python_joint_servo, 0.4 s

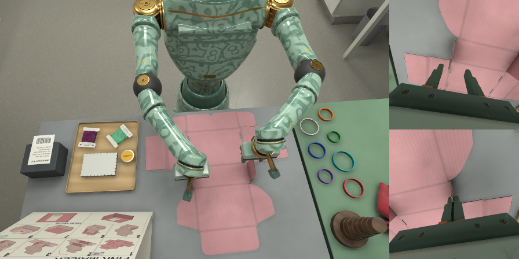R joints 96 6 -81 37 122 -117 69, 645 -117 57, -9 1 -100, 3 -100 -1, 2. L joints 101 12 -85 57 131 -121 87, 609 97 106, -7 0 -100, 1 -100 0, 50. Torso joints 260. Base. Camera 883 -135 911, -44 4 -89, 7 100 2
right.servo_j([1.673, 0.099, -1.412, 0.653, 2.132, -2.036, 1.198])
right.gripper.move(0.002)
left.servo_j([1.768, 0.211, -1.480, 0.994, 2.294, -2.103, 1.520])
left.gripper.move(0.050)
torso.move(0.260)
base.move(0.000, 0.000, 0.000)

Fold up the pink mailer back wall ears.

right.servo_j([1.668, 0.226, -1.430, 0.936, 2.060, -1.951, 1.314])
right.gripper.move(0.000)
left.servo_j([1.814, 0.266, -1.512, 1.117, 2.430, -2.166, 1.634])
